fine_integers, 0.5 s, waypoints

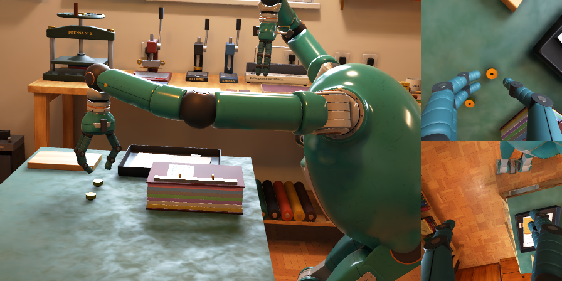R 308 -226 280, 0 0 -100, 0 100 0, 126, tips 0 -75 146, 12 74 147, -12 74 147. L 672 287 58, 1 0 -100, -71 -70 -1, 39, tips 0 29 146, 12 -27 147, -12 -27 147. Base. Camera 79 1731 538, 19 -95 -25, -98 -21 5
30843,-22613,28046,-23,31398,28,12610,0,-7490,14558,1151,7364,14674,-1151,7364,14674,67164,28718,5796,-28922,12170,-125,3887,0,2867,14572,1151,-2730,14668,-1151,-2730,14685,0,0,0

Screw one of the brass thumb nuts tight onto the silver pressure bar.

30856,-22601,28040,-20,31400,34,12610,0,-7487,14559,1152,7361,14675,-1151,7361,14675,67190,28724,4840,-28687,12715,-227,3921,0,2872,14580,1152,-2781,14628,-1152,-2782,14645,1,7,0
